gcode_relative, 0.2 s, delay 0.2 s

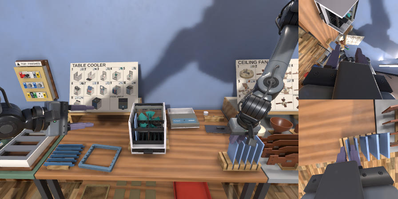R 171 -260 138, 27 -20 -94, -59 -81 0, 15. L 404 246 323, 14 -92 -35, 33 -29 90, 44. Base. Camera -100 330 608, 76 -48 -44, -55 -83 -3

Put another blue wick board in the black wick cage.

T1 G91 G1 X0.0 Y0.0 Z2.4 A0.0 B0.0 C0.0 S0.0
